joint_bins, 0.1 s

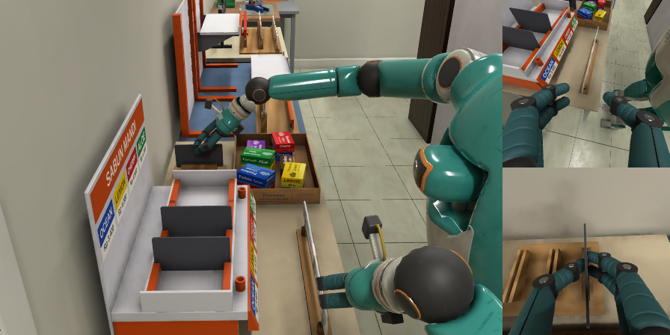R joints 33 72 -22 75 74 -40 91, 602 -552 73, 70 1 -71, 1 -100 0, 0, tips 0 -7 145, 12 7 147, -12 7 146. L joints 19 63 5 137 -78 74 -117, 319 166 203, 13 -74 -66, -98 -17 1, 49, tips 0 34 146, 12 -33 147, -12 -33 147. Torso joints 470. Base. Camera 462 712 683, 0 -88 -47, -100 1 -1

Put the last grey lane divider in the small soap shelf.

128 132 129 136 124 124 137 1 128 128 128 128 128 128 128 128 128 128 128 128 128 128 128 128 101 128 128 128 128 128 128 128 128 128 128 128 128 128
